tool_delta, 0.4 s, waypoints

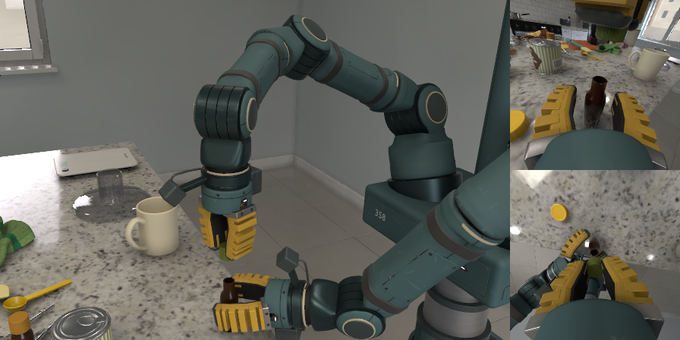R -37 351 607, 0 100 0, -72 0 70, 17. L -35 449 607, -95 14 26, 26 0 96, 50. Camera 500, 0 36 93, 100 -1 0

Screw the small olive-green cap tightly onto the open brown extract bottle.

R499499500500500500489 L500500500500500500460
